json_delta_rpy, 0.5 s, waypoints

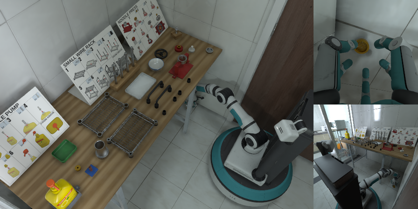R 675 -279 90, -1 0 -100, 60 80 0, 66, tips 0 -41 147, 39 -12 147, 24 34 147, -24 33 147, -39 -13 147. Base. Camera 167 1091 2093, 31 -49 -82, -84 -55 1

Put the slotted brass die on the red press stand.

{"arm": {"position": {"x": 12.1, "y": -10.5, "z": -75.5}, "rotation": {"roll": -0.2, "pitch": -0.4, "yaw": -0.1}, "thumb": {"thumb_x": 0.0, "thumb_y": -0.7, "thumb_z": 0.1}, "index": {"index_x": -0.2, "index_y": -0.1, "index_z": 0.0}, "middle": {"middle_x": -0.3, "middle_y": -0.1, "middle_z": 0.0}, "ring": {"ring_x": -0.4, "ring_y": -0.2, "ring_z": 0.0}, "little": {"little_x": -0.2, "little_y": 0.0, "little_z": 0.1}}, "base": {"forward": 0.0, "left": 0.1, "turn_left": 0.0}}
